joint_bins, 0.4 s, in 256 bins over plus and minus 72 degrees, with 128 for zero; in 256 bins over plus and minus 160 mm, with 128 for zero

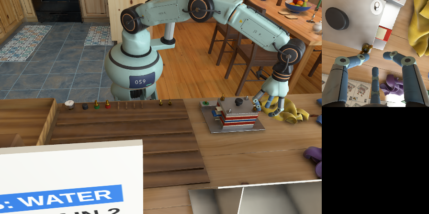R joints -31 57 46 -4 70 -31, 568 354 123, -1 1 -100, 46 89 0, 40, tips 0 -25 145, 26 15 146, -25 14 147. Torso joints 279. Base. Camera 1040 -329 681, -70 32 -63, 38 92 5

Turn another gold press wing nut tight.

127 120 145 127 119 130 78 128 126 128 128 128 128 128 128 128 128 128 128 128
